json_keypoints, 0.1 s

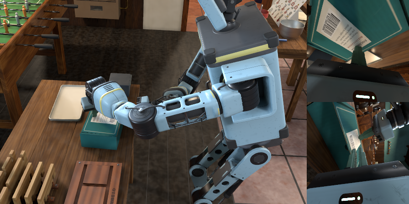R 465 -8 105, 97 -1 -24, 24 -2 97, 8. L 597 -3 92, 16 -34 -93, 90 44 -1, 0. Base. Camera 348 1144 1002, -1 -81 -59, -100 -2 4
{"right": {"points": [348.2, -7.0, 133.3, 461.4, -7.6, 91.0, 468.1, -8.0, 118.4]}, "left": {"points": [577.9, 37.5, 203.6, 605.9, 1.1, 92.3, 588.0, -7.7, 92.4]}, "base": [0.0, 0.0, 0.000]}

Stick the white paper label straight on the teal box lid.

{"right": {"points": [339.0, -45.2, 144.8, 449.9, -35.5, 97.6, 457.9, -35.2, 125.6]}, "left": {"points": [578.3, 37.7, 201.1, 606.0, 1.9, 89.5, 588.1, -6.9, 89.7]}, "base": [0.1, -0.1, 0.000]}
